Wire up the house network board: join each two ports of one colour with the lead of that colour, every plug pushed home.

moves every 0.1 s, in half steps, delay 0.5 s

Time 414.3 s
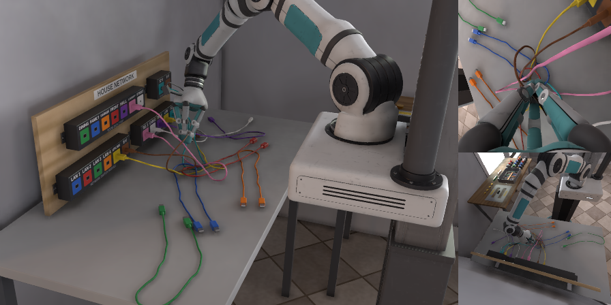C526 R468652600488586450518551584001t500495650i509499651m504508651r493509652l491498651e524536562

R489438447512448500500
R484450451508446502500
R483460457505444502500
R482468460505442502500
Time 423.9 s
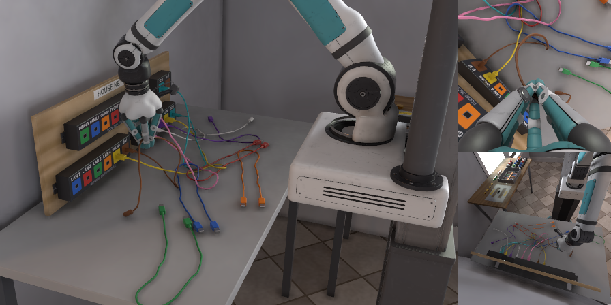C526 R446643558508598519464521409001t500495650i509499651m504508651r493509652l491498651e514516521

R513538520
R510528515
R507518508
R505510504
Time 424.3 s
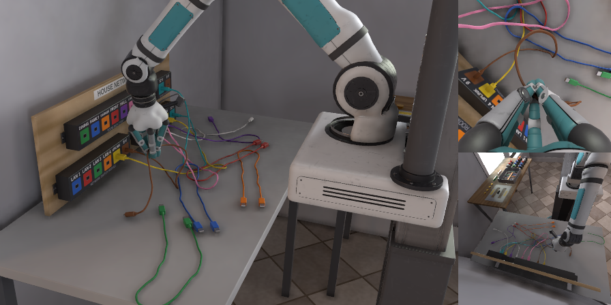C526 R449653564508598519464521409001t500495650i509499651m504508651r493509652l491498651e511520525

R504502503
hold
hold
R503500501
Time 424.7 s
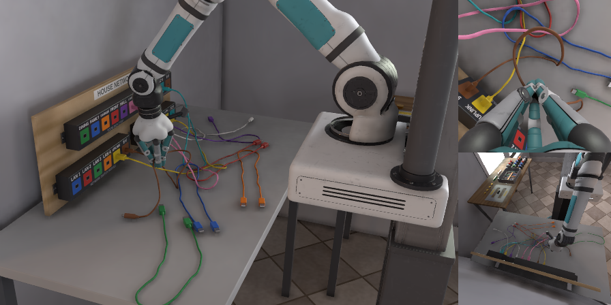C526 R451661567508598519464521409001t500495650i509499651m504508651r493509652l491498651e508523528

hold
hold
hold
hold
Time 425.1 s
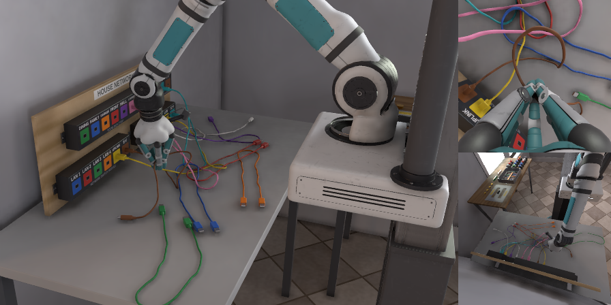C526 R451662568508598519464521409001t500495649i509499651m504508651r493509652l491498651e508524528

hold
hold
R499506494497500502500t500510494i483503492m491485492r512485491l517504491
R496514489493500504500t500493499i501498498m502500498r501500497l499498497
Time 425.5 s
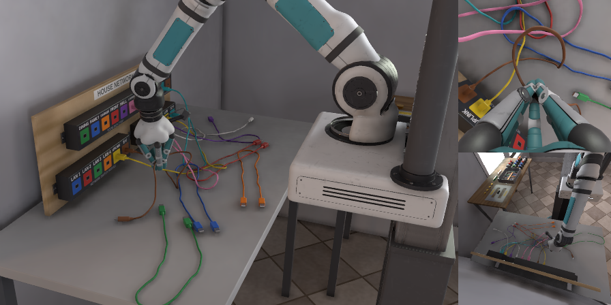C526 R451662568508598519464521409001t500495649i509499651m504508651r493509652l491498651e508524528

R498520492489500504500t500475500i521491497m515518499r489516497l478492499
R502520499487500505500t500470498i525491496m516520495r484523496l477492495
R504518503487500505500t500474498i528491497m517524497r484523497l470491496
R504516503488500507500t500485497i517495498m511515497r490514497l483495497
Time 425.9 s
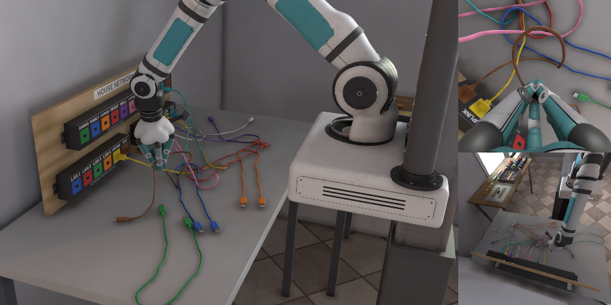C526 R451662568508598519464521409001t500495650i509499651m504508651r493509652l491498651e508524529

R504514503490500506500
R504510503490500503500
R501504502490500503500t500499500
R503500501493500504500
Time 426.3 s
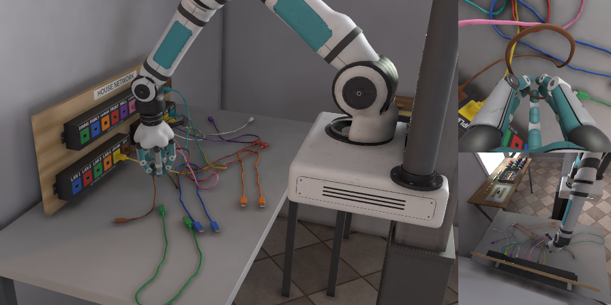C526 R451667566505599511463512408038t500471649i525492648m514520648r484522649l475492649e507526531

R503498501
R503498501498500501500
R502496499
R502494499
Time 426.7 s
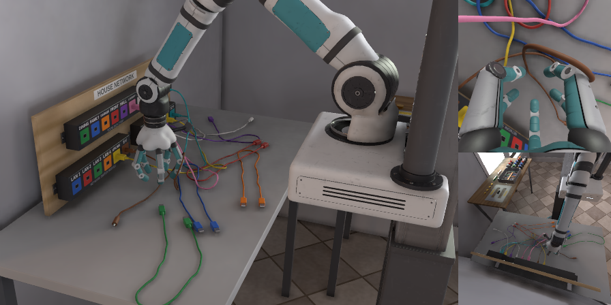C526 R451670566502600503463503407061t500461646i537488647m522531646r477531646l463488647e507528535

R502488499
R503480501
R503468501
R503456501
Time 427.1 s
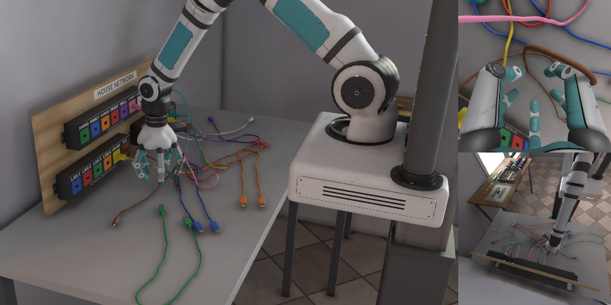C526 R451670566500600500463500407062t500461646i537488647m523532646r477531646l463488647e507528535

R502444499
R502434499
R500430500503500498500
R500432500507500496500
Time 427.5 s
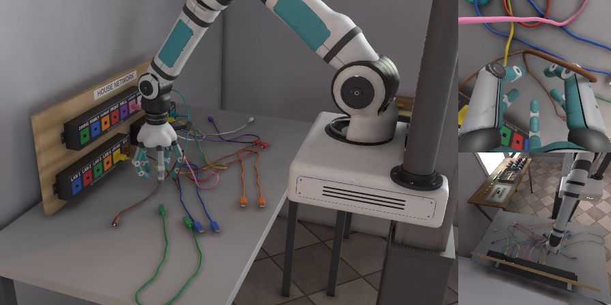C526 R451667566500600500463500407062t500461646i537488647m523532646r477531646l463488647e509525534

R502444499507500496500
R502460499508500498500
R503480501
R503492501502500499500
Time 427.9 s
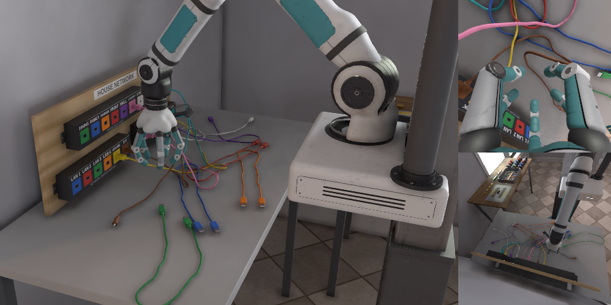C526 R451654566500600501463501407062t500461646i537488647m523532646r477531646l463488647e515518531

hold
hold
R502500499
hold
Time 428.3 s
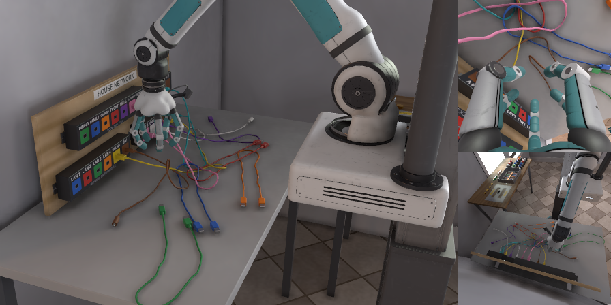C526 R451644566502600506463507407062t500461646i537488647m523532646r477531646l463488647e518514527

R502500499
R502500499
hold
hold
R495496487502524499500t500501500i497500500m499499500r501499500l502500500
